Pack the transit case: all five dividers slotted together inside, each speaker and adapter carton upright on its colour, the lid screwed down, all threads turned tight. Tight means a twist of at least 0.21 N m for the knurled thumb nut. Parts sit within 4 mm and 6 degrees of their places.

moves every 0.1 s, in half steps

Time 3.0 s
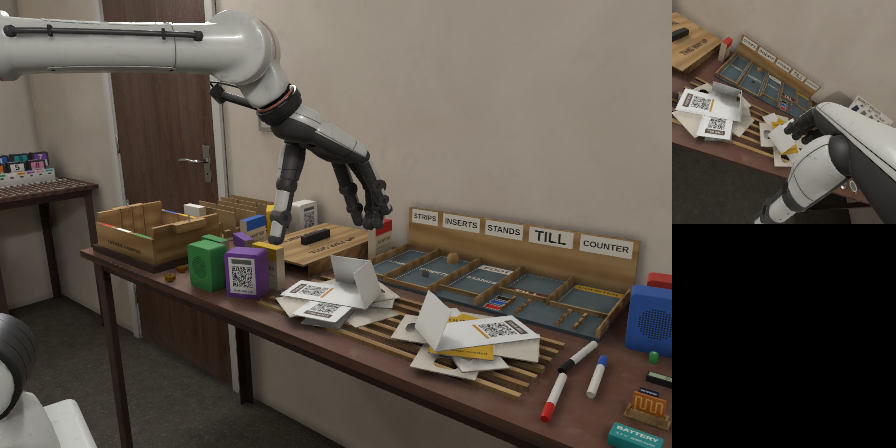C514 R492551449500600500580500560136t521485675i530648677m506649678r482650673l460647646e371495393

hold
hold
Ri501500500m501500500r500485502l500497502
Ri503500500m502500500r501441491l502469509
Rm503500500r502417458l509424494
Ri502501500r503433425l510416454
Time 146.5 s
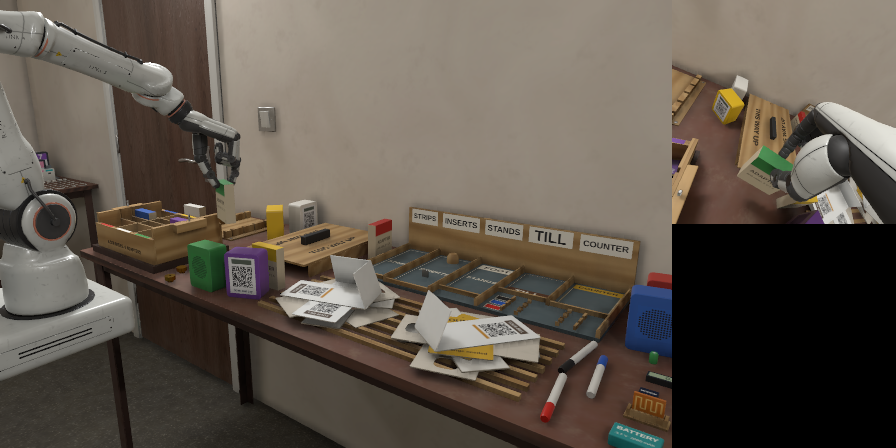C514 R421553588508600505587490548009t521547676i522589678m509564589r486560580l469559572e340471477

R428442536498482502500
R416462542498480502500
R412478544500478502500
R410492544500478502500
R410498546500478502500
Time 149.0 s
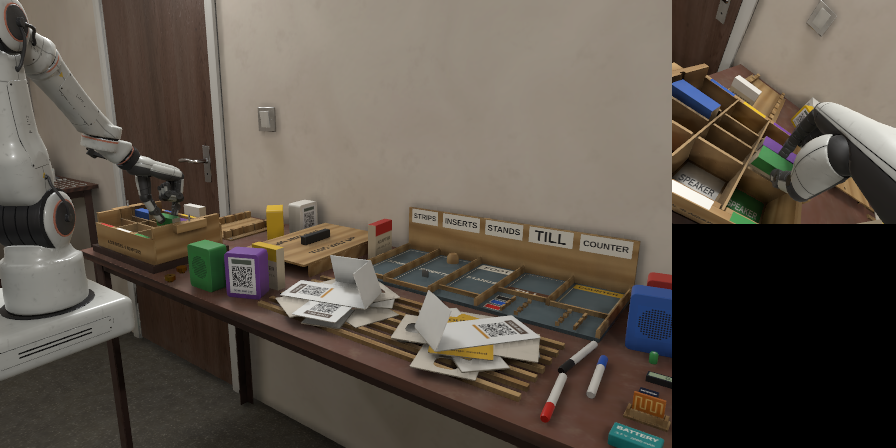C514 R375584609509599511563485576009t521547676i522589678m509564589r486560580l469559572e350469486

R500522498
R500522498
R500512498
hold
hold
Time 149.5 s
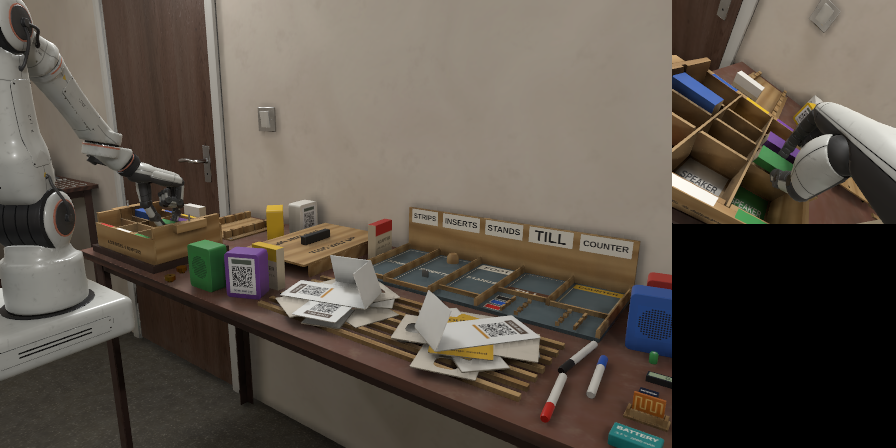C514 R375587609509599512563485576009t521547676i522589678m509564589r486560580l469559572e350469489

R502498498
hold
R504498500
hold
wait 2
R502498498t500504499i500496499
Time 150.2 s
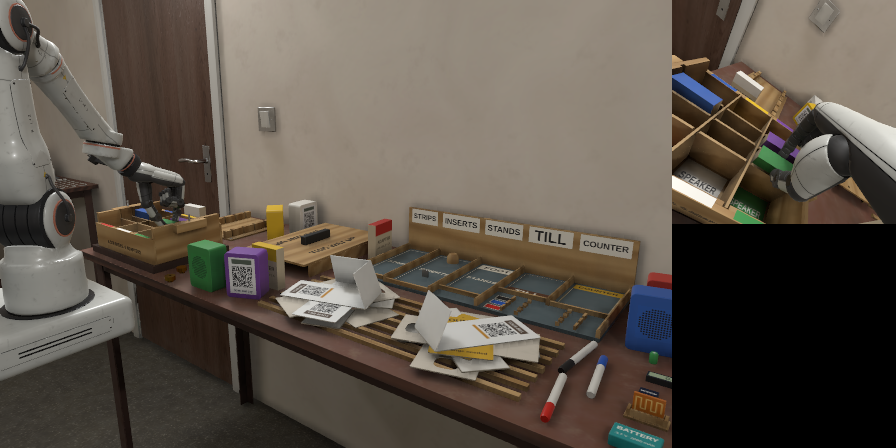C514 R376587609509599512563485576009t521547676i522589678m509564589r486560580l469559572e350469489

R502496498t500499500i500499500
Ri500501500
R500496498i500501500
R500488498
R500476498
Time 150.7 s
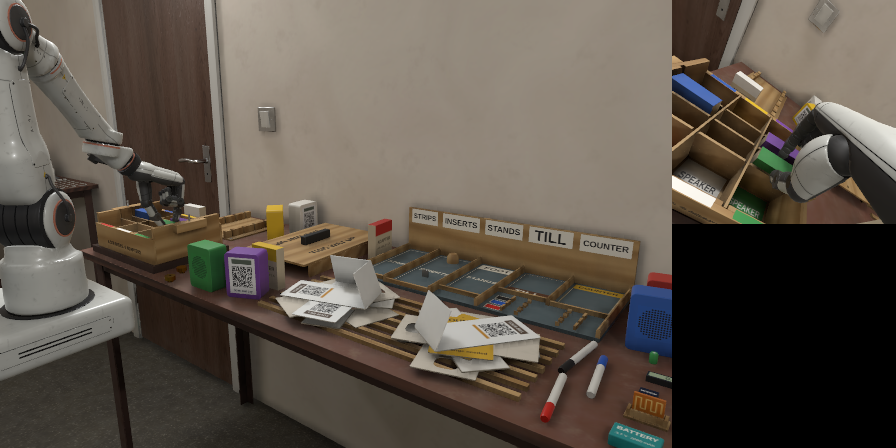C514 R376586609510599512563485576011t521545676i522591678m509564589r486560580l469559572e350469488

R500468500t500499500m500499502r500499501l500499501
R500470500t500498500m500498507r500500505l500499504
R502482498t500497500m500499505r500498505l500498504
Rm500499510r500498510l501498508
Rr500498507l501499505
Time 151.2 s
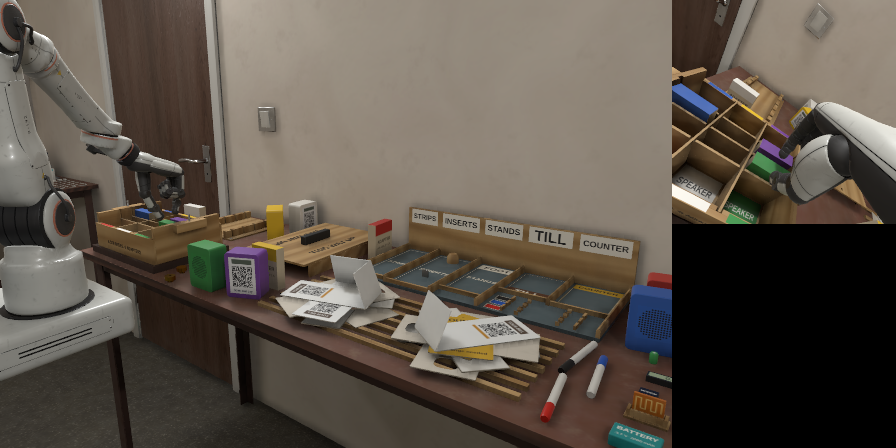C514 R376580609509599512563485576012t521543676i522591678m509562596r486558587l469557578e350469484

Rm500501506r500499506l500500504
Rm500500503r500500503l500500502
Rm500500503l500500502
R502490498t500493500i499506500m500500503r500500502l501500502
R504474496t500487500i499512500
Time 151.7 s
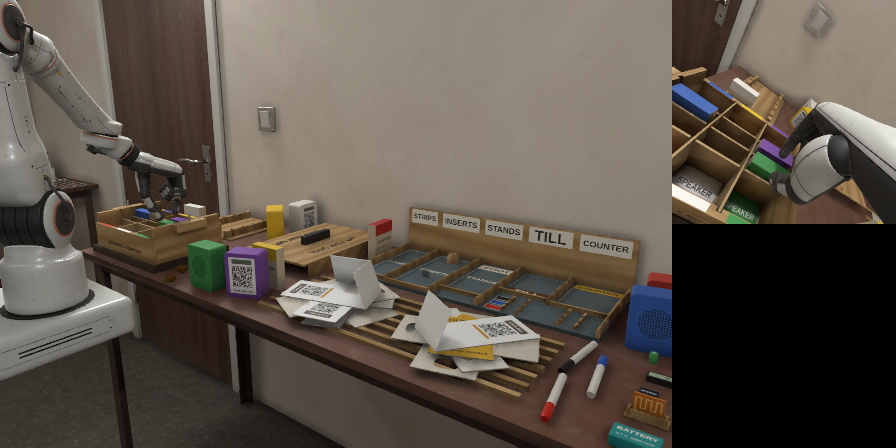C514 R376580609509599511563485576015t521541676i522593678m509561604r486557593l469556583e350469484

R518466486t500484500i500516500l501499501
R540470468498498500500t500487500i500513500
R560482454496498502500
R572490446496498504500
R572498446
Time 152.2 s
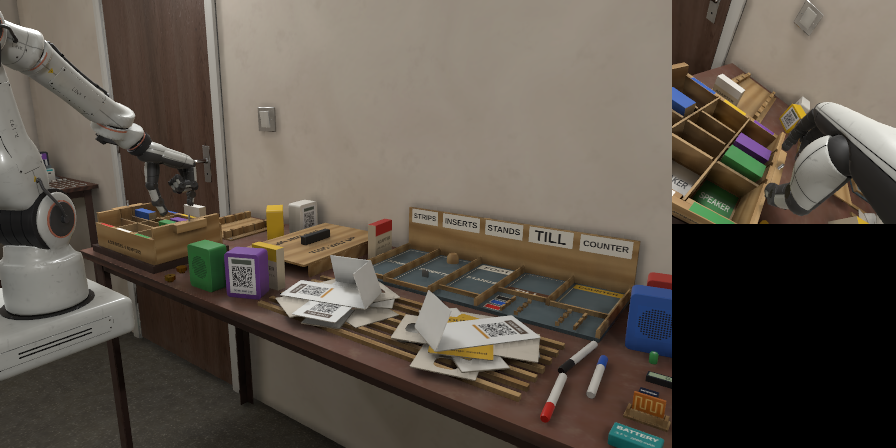C514 R388574600507599510562488577041t521523676i521610678m509562605r486557594l470555584e345471473

R568500448496500502500
R554498458
R540498470496500500500
R526498480
hold
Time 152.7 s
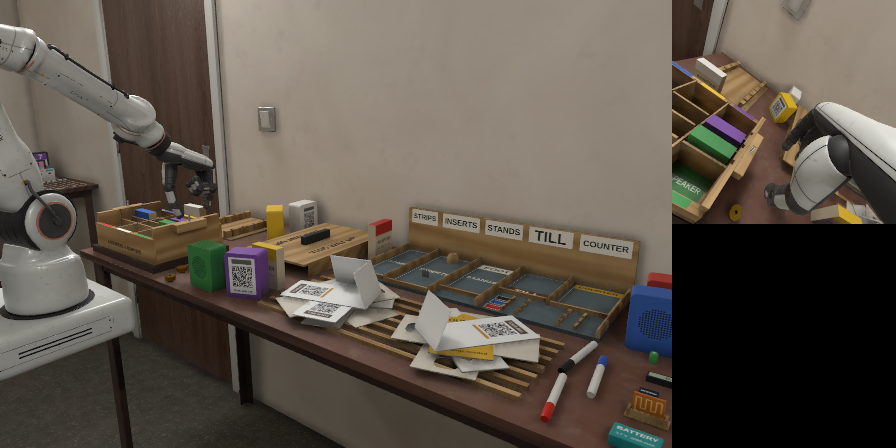C514 R401574590505600508562491578042t521523676i521610678m509562605r486557594l470555584e338472471

hold
hold
hold
hold
R500502498
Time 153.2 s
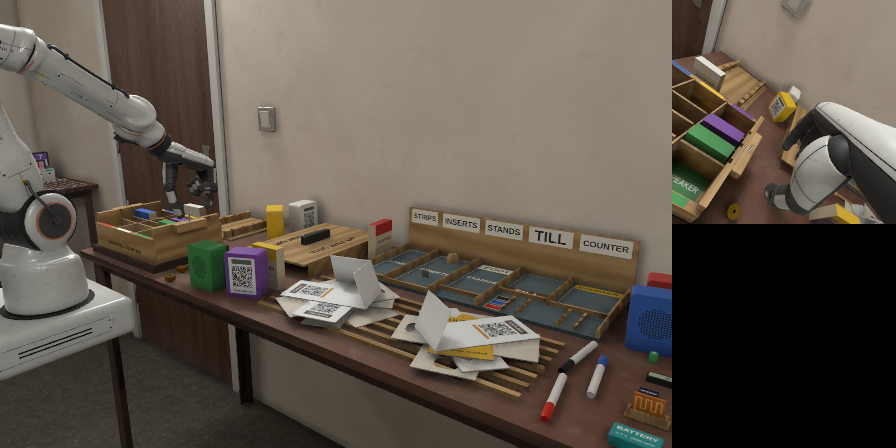C514 R401574590506600507562491578042t521523676i521610678m509562605r486557594l470555584e338473471

R498502498
hold
hold
hold
B496502500
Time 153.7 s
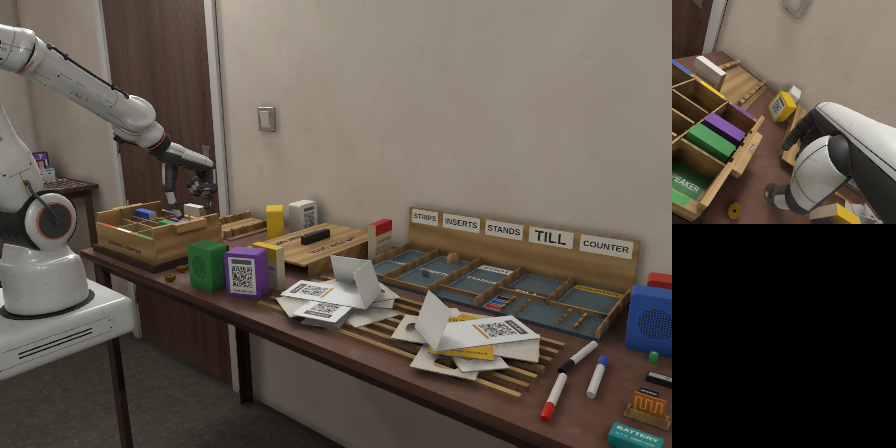C514 R401574590506600507562491578042t521523676i521610678m509562605r486557594l470555584e338473471

B486509500
B473518500
B464524500
B462524500
B469520500
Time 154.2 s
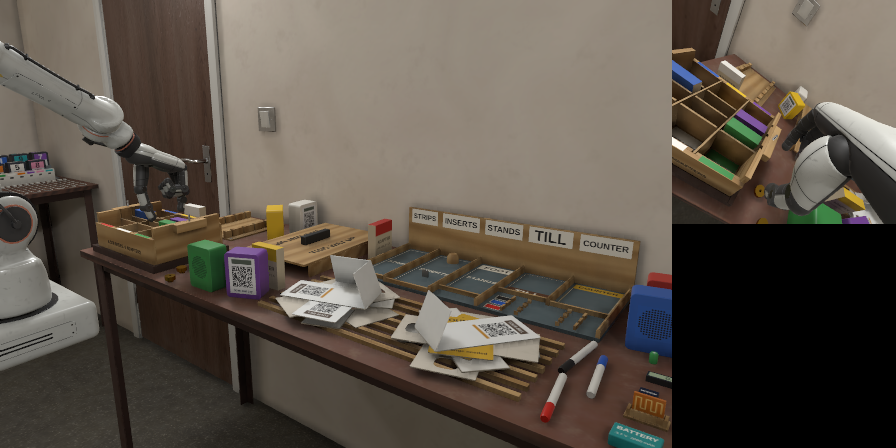C514 R382574584506600507562491578042t521523676i521610678m509562605r486557594l470555584e322473466

R504500500 B483511500
hold
hold
hold
hold
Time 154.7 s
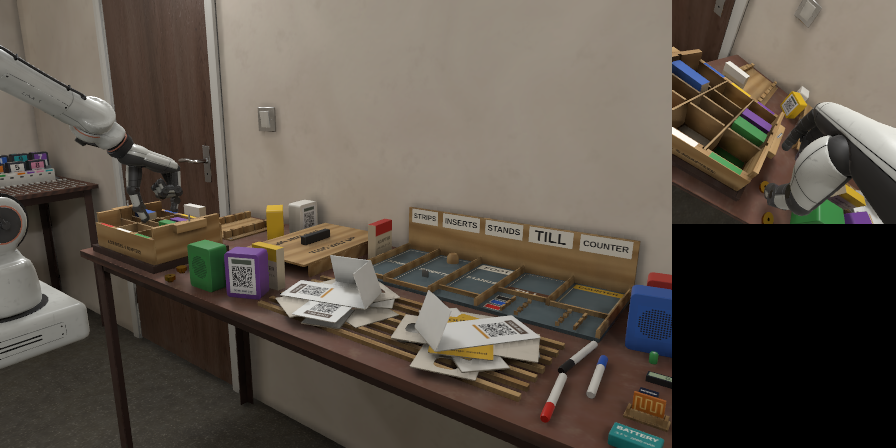C514 R380574583506600507562491578042t521523676i521610678m509562605r486557594l470555584e317473464

hold
hold
hold
R516500486
R536500474498500502500
R554498460
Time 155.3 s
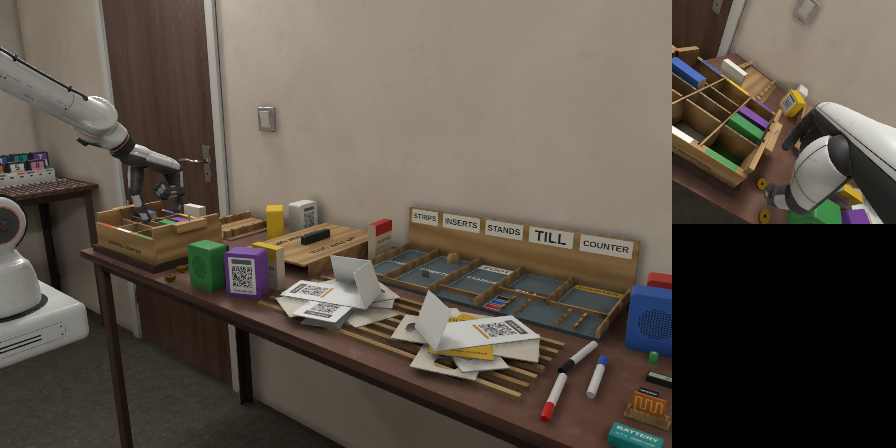C514 R383574581505600507562492578042t521523676i521610678m509562605r486557594l470555584e315473465

R566498452496500502500
R572500444496498502500
R576500442494498504500
R580498440
R584500436494500502500
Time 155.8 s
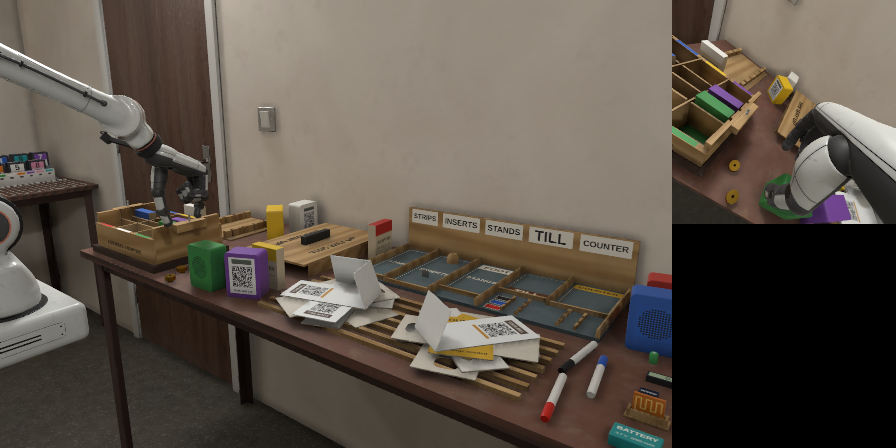C514 R402574566502600504562496578042t521523676i521610678m509562605r486557594l470555584e311471474

R580510438494500502500
R568526448494498502500
R548538462
R522540482
R504530494
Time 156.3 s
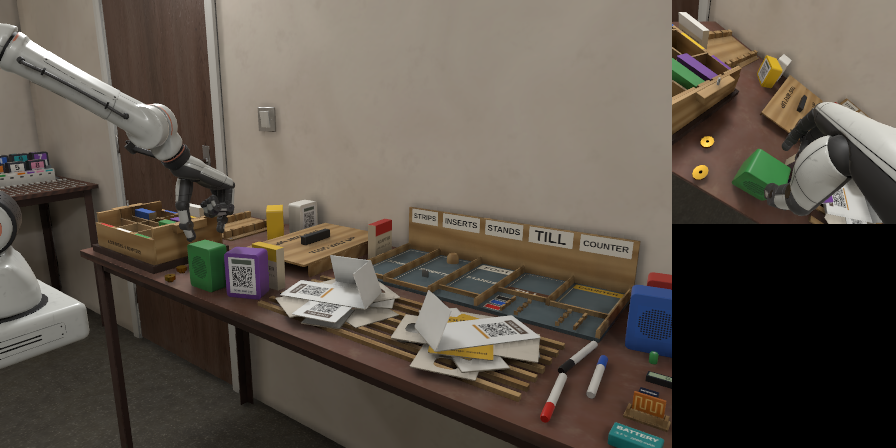C514 R418581554499600501561500579042t521523676i521610678m509562605r486557594l470555584e320469484

hold
hold
hold
hold
hold
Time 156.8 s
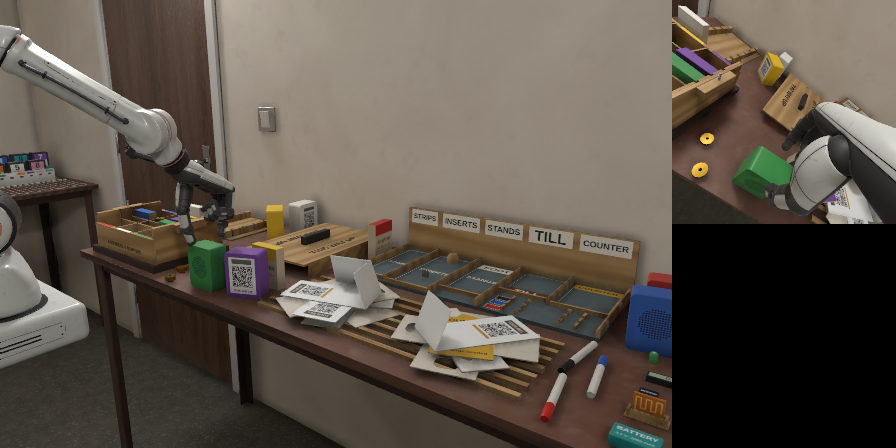C514 R418583554500600500561500579042t521523676i521610678m509562605r486557594l470555584e320469484

R498500502
hold
hold
R500500498
R500510498500502500500
R500520498
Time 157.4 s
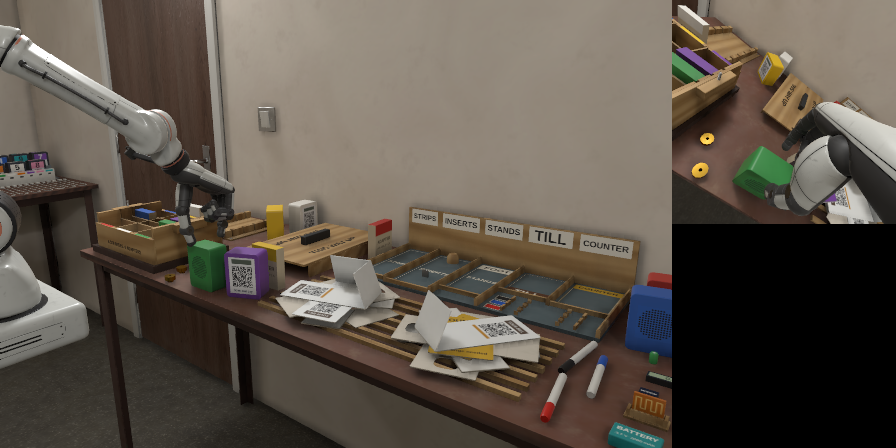C514 R417584554500600500562500579042t521523676i521610678m509562605r486557594l470555584e320469484

R500524498
R500520498
R500512498
hold
hold
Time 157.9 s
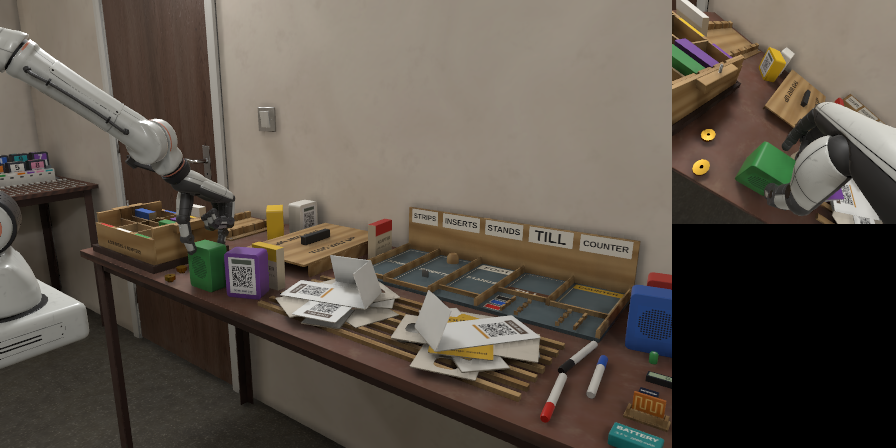C514 R417588554500600500562500578042t521523676i521610678m509562605r486557594l470555584e323469485

R498502500498500500500t500504500i500497500
Rt500506500i500495500
Ri500495500
R500500500t500505500i500495500
Rt500504500i500495500
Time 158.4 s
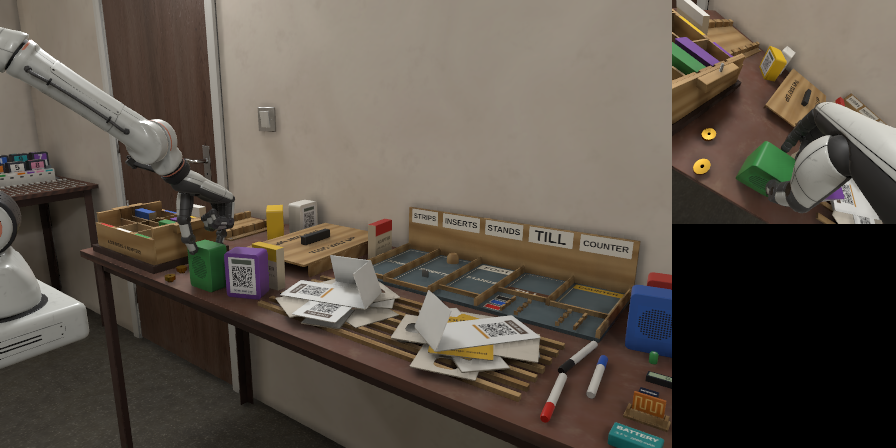C514 R417588554500600499562501578033t521529676i521604678m509562605r486557594l470555584e323469485

Rt500504500i500495500
Rt500499500i500495500
Rt500501500i500498500
Rt501507499i501494499m500500498r500500497l500500499
Rt501513498i501489498m500499495r500500496l501500496
R500496498t501514497i501487497r500500496
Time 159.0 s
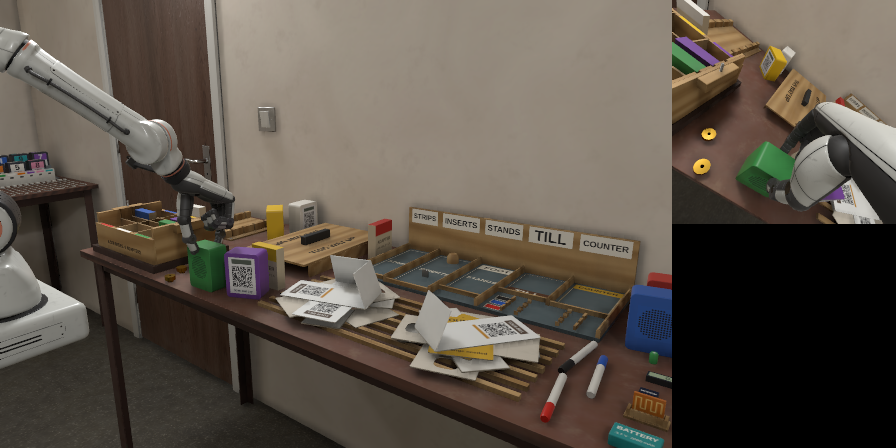C514 R417588554500600499562501578028t521531676i522600678m509561603r486557592l470555583e323469485

R500478498t501514498i501486497m500500495r500500496l501501496
R500452500m500500495r500500496l501501496
R496424506m500500496r500500496
R488404510m500500496r499501496l500501497
R478400520m500500496r499501496l500501497
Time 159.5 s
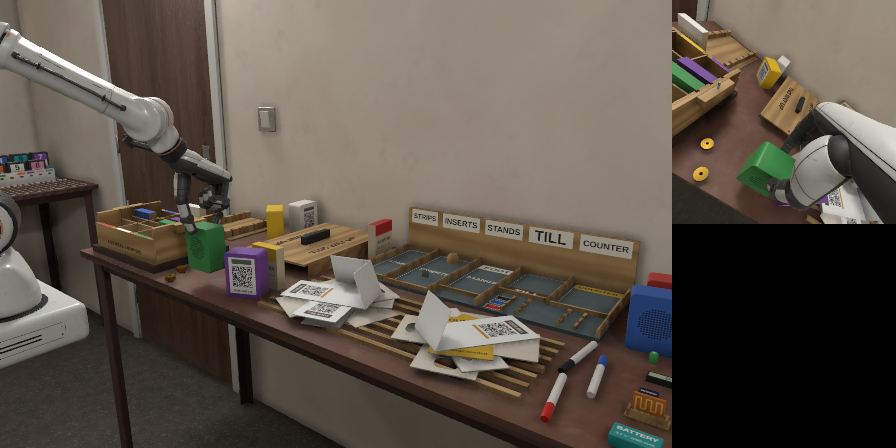C514 R416574555500600500562500578027t521532677i521600678m509561595r486557585l470557577e315470481

R466402532
R452418546500502502500m500501497r500501497l500501497
R440434558
R430454570m500502498r500502498l500501498
R424472574
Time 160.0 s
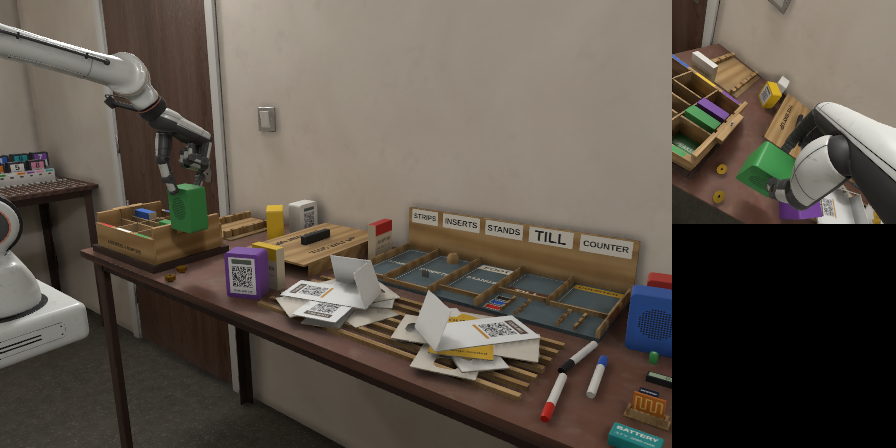C514 R402554569501600499563500578028t521532677i521600678m509562590r486558581l469559573e310472471

R422486574502500502500
R420494576m500501499r499502499l500501500
R420498576502502502500
R422498576
R424498572
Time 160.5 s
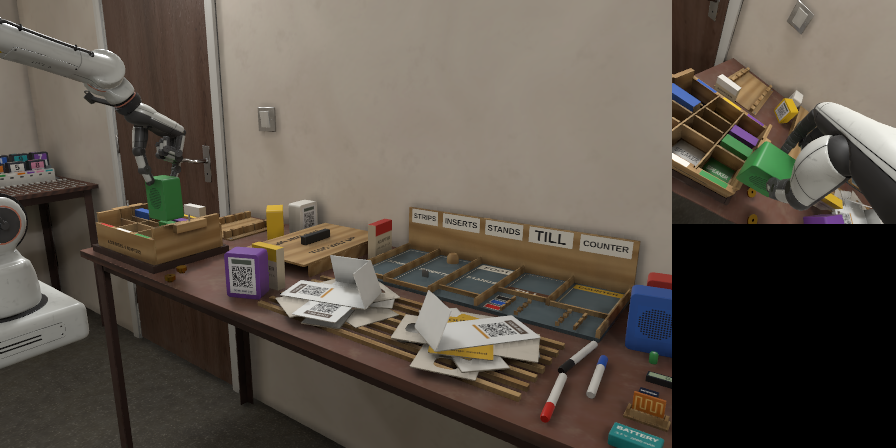C514 R380552589501600499564500577029t521532677i521600678m509564589r485561580l469560572e320471468

R430500566
R452510546
R474520524
R490516508
hold
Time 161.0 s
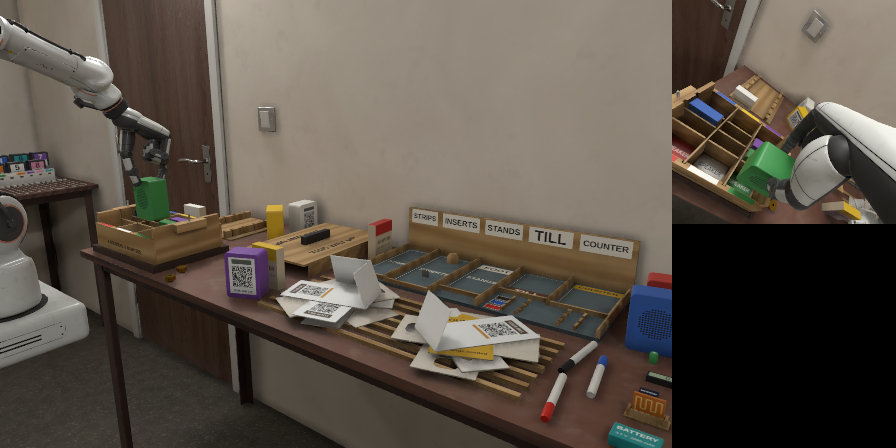C514 R369555601501600499564500577029t521532677i521600678m509564589r485561580l469560572e325470474

hold
hold
hold
hold
R502496498
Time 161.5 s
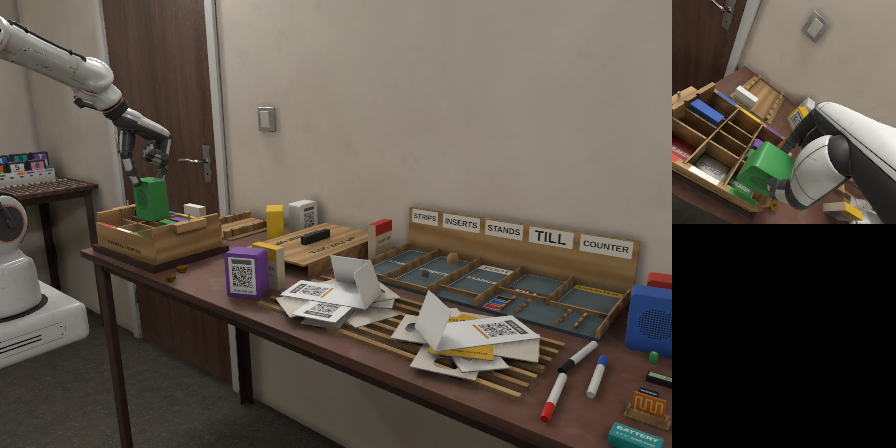C514 R369555600500600500564500577029t521532677i521600678m509564589r485561580l469560572e325470474

Rt500514497r500501499
R502498498
R502498498
hold
R500500498
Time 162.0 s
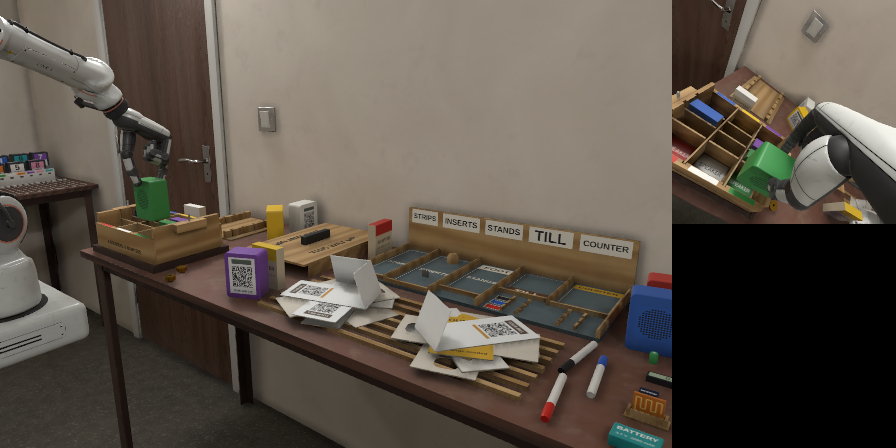C514 R369555600500600500564500577029t521532676i521600678m509564589r486561579l469560572e325470474

R500512498500502500500
R498528500
R496548498
R496564496502500498500
R498570494504500498500
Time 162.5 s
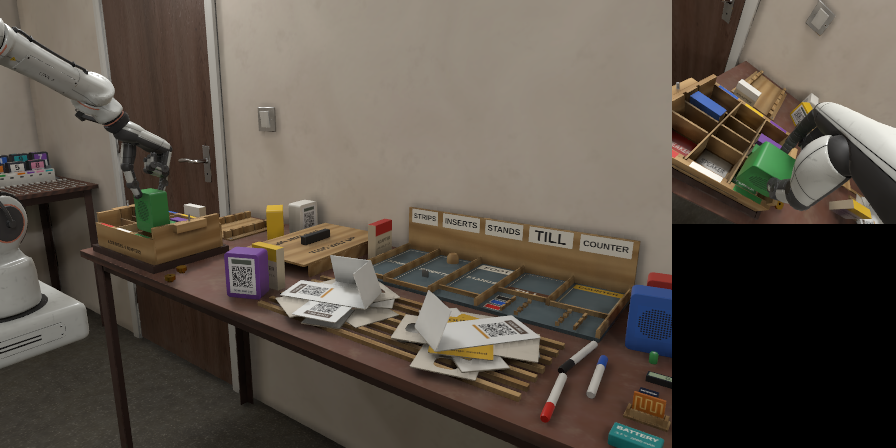C514 R368565600501600500565500576029t521532676i521600678m509564589r486561579l469560572e326469476

R496572494504500498500
R498562494504500496500
R498554496
R498540496
R500530498502500500500
